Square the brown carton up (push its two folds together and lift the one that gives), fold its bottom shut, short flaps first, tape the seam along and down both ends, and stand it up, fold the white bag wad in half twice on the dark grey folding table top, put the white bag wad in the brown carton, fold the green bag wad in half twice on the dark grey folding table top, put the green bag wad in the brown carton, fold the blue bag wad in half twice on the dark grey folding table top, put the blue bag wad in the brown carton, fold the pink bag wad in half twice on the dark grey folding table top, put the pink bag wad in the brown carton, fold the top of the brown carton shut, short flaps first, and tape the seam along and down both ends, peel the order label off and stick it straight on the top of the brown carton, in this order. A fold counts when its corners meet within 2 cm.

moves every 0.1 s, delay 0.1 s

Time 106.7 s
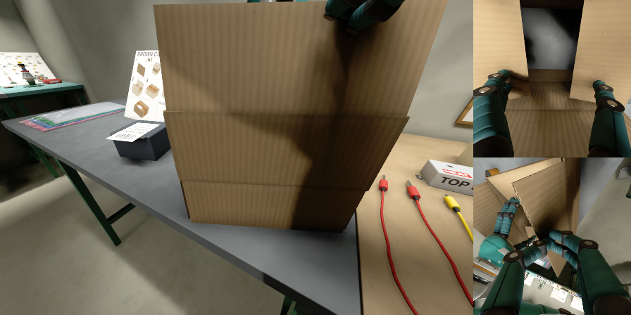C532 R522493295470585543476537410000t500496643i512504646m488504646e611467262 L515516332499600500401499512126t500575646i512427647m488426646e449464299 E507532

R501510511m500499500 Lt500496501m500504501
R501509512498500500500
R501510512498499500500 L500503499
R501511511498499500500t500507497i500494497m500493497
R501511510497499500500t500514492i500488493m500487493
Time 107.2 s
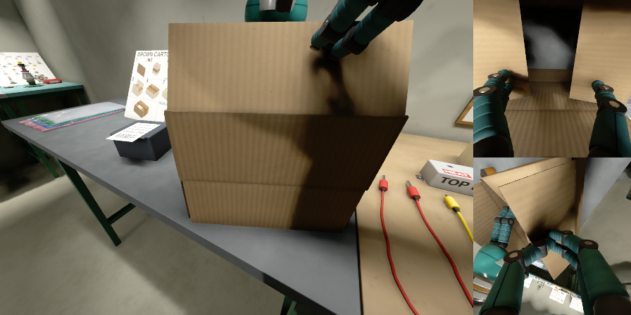C532 R522499301469586540477534409000t500497642i512504646m488504646e611470262 L515516332499600501401499512126t500573646i512427647m488429647e449464299 E507532

R501511510497499500500t500511495i500491496m500490496 Lm500500501
R501511509497499500500t500506497i500495498m500494497 Lt500499501
R501509506t500502500i500498500m500497499 Lm500499500
Rt500501501i500499501m500498500
R501504501t500502500m500497499 Lt500500499m500498499
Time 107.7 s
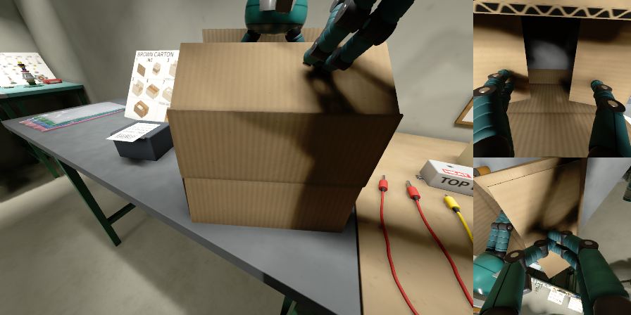C532 R523502304468588536479530407000t500498643i512502644m488503646e610473262 L515516332499600501401499512126t500572646i512427647m488429648e449464299 E507532

Rt500504499i500497500m500496498
R501504501t500502499i500499500m500497498 Lt500501500m500497499
R501510505498500501500t500499501i500501501m500499500 Lt500501500m500497498
R501516508496499501500
R501519509495498500500t500499500i500502501m500499500 Lt500501499m500496498
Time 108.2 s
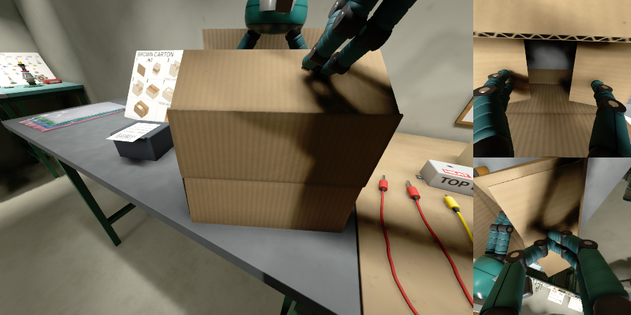C532 R523504305468588535479529407000t500497644i512502645m488504646e610473262 L515516332499600501401499512126t500573646i512427647m488429647e449464299 E507532

R501519508495498500500m500499499 Lt500502500m500497499
R501518506496499500500t500499500 Lm500500501
R501516504497499500500i500503501 Lm500501501
R501514503498499500500 Lt500502499
R501512502498499500500t500499500
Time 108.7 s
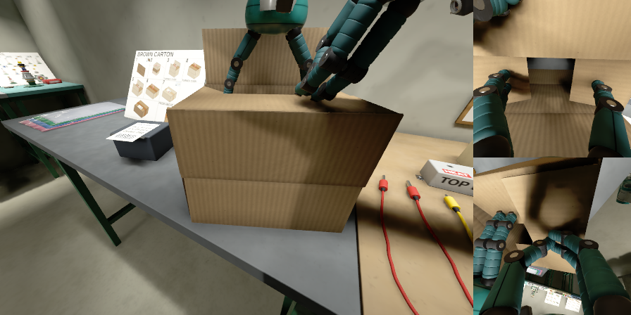C532 R523511308466590528482522404000t500496643i512502644m488503646e609478262 L515516332499600500401499512126t500574646i512428647m488426646e449464299 E507532

R501511502 Li500499500m500502501
R501510501t500499500i500505503
Rt500499500
Ri500506504 Lm500502500
Rt500499501 Li500499499
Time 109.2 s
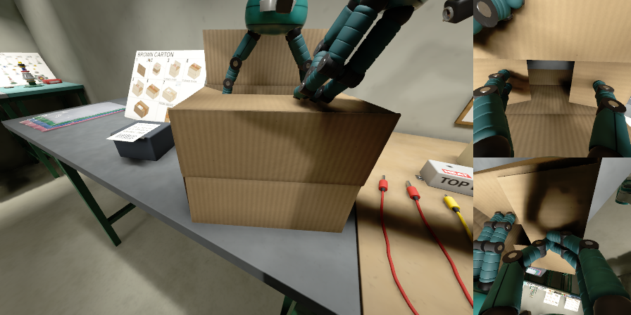C532 R523512308466590527482522404000t500495643i512500642m488503646e609478263 L515516332499600500401499512126t500575645i512427647m488426647e449464299 E507532

R502509501t500498501 L500498501t500499499m500502500
R502510501i500507505 L500487501t500499500m500499500
R502511501 L499475501499497499500t500493500i500506500m500506500e497484500
R502512501i500508505 L497465502499489495500t500487501i500513501m500512500e490480500
R502512500t500499500i500510505 L495459503499480492500t500488500i500513500
